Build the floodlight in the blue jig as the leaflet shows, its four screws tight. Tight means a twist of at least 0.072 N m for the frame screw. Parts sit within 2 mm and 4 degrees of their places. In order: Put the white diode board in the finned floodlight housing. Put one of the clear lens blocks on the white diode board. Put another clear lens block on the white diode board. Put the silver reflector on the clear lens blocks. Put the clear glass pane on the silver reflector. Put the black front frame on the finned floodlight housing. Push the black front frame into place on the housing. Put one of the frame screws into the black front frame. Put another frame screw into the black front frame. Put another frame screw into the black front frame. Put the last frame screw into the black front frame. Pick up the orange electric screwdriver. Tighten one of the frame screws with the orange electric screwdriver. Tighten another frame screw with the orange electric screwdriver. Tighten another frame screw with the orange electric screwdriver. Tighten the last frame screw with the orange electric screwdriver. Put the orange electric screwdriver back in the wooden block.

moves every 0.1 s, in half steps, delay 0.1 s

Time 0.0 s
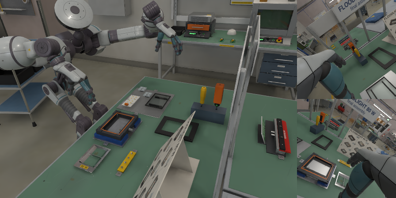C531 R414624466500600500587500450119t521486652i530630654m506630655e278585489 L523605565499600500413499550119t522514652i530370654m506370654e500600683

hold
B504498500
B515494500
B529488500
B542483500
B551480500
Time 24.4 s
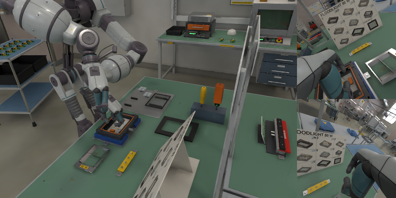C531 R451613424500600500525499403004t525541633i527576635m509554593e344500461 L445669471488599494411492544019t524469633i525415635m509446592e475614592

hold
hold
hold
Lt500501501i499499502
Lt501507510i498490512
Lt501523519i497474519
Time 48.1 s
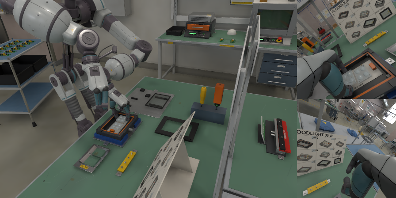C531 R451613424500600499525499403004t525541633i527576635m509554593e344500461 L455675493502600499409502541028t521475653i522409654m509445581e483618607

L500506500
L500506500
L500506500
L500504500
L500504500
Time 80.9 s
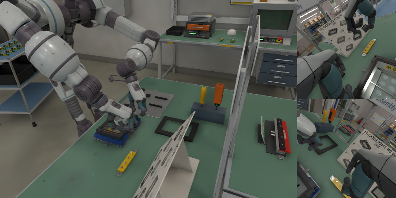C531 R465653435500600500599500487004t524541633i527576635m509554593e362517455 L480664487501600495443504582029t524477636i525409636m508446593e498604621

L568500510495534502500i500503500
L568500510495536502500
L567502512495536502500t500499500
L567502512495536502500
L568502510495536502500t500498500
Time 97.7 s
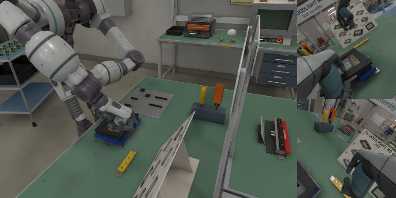C531 R465653435500600500599500487004t524541633i527576635m509554593e362517455 L434676491511599488415516550017t524468633i526415636m509446593e469635608

Li500500499
hold
L503498497
L506496496i500500499
L505490498
L502484501i500499500
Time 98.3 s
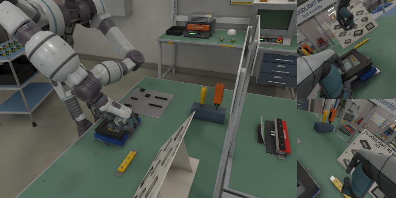C531 R465653435500600500599500487004t524541633i527576635m509554593e362517455 L434676491511599488415516550019t524470633i526415635m509446593e469635607

L500474500
L500468500
L500466500
L500472500e507488490
hold
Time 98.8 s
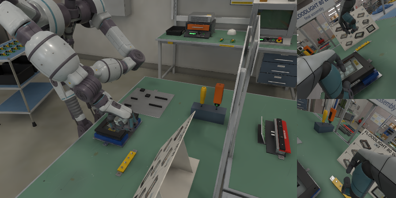C531 R465653435500600500599500487004t524541633i527576635m509554593e362517455 L435669491511599488415516550019t524470633i526414635m509446593e470633606

L500496500
hold
hold
L516496503t500503500i499497500
L536494507501500498500t500506500i499493500
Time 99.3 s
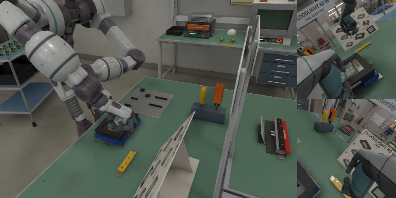C531 R465653435500600500599500487004t524541633i527576635m509554593e362517455 L435667491511599488415516550019t524470633i526414635m509446593e470632606

L560490514503502497500t499508504i498492504
L577490519503504497500e546476538
L588486519502504496500e552470545
L591484521502504496500e550470549
L579486520e540476544
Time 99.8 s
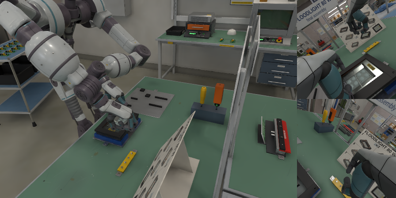C531 R465653435500600500599500487004t524541633i527576635m509554593e362517455 L453664495514598490417517552032t523478637i524405638m509446593e480627614

L563492515501502498500e530482535
L540506509501502498500
L523516503
L510514502
L502506501
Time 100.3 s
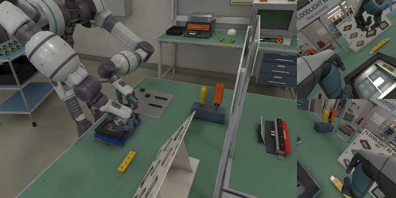C531 R465653435500600500599500487004t524541633i527576635m509554593e362517455 L466664498515598490418518554032t523478637i524405639m509446593e486624622

hold
hold
hold
L500504500
L503510499
L503512499
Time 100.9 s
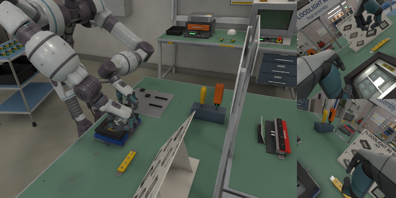C531 R465653435500600500599500487004t524541633i527576635m509554593e362517455 L466665498515598490418518554032t523479637i524405639m509446593e486624622

L503510499
L500510500
L500510500
L501512498
L503510499
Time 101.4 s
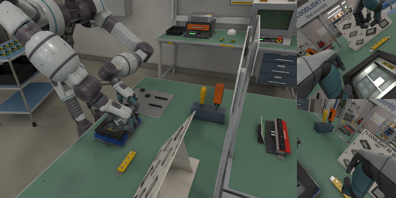C531 R465653435500600500599500487004t524541633i527576635m509554593e362517455 L466668498515598490418518554032t523479637i524405639m509446593e485625623

L502508501
L502506501
L500504500
L500504500
L500504500
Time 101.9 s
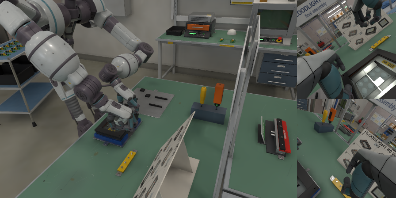C531 R465653435500600500599500487004t524541633i527576635m509554593e362517455 L467670498515598490418518554032t523479637i524405639m509446593e485626623

L500506500
hold
L500504500
L500504500e503496497
L500506500
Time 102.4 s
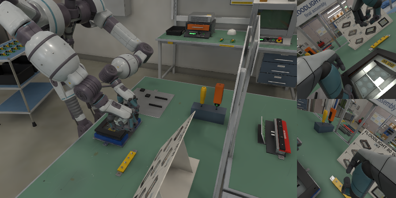C531 R465653435500600500599500487004t524541633i527576635m509554593e362517455 L467671498515598490418518554032t523479637i524405639m509446593e485627623

L500504500
L500500500
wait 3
Lt501500500
hold
hold
L502502501
hold
L503504503t499500500
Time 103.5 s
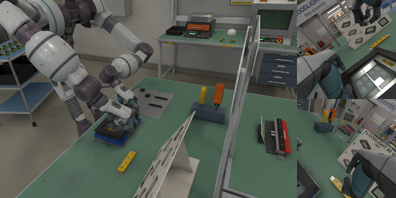C531 R465653435500600500599500487004t524541633i527576635m509554593e362517455 L467672498515598490418518554032t524478637i524405639m509446593e485626623

hold
L503504503t499501500
L503504503
hold
L503504503
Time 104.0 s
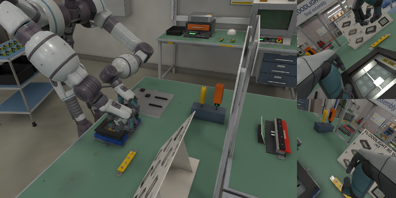C531 R465653435500600500599500487004t524541633i527576635m509554593e362517455 L467672499515598490418518554031t524478636i524405639m509446593e485626624

L502504505
Lt498502501
hold
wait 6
L501494503t498503502
L497484501
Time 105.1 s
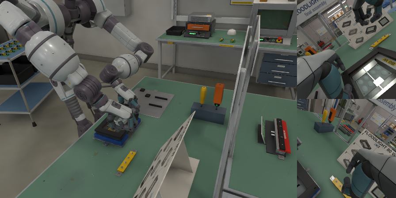C531 R465653435500600500599500487004t524541633i527576635m509554593e362517455 L467672499515598490417518554031t524478636i524405639m509446593e485627625

L482480496t500501501
L459482488501498498500t501499499
L428488479501494498500e468510449
L407494474499492497500t501499499e455516434
L399498472499492497500e446520430
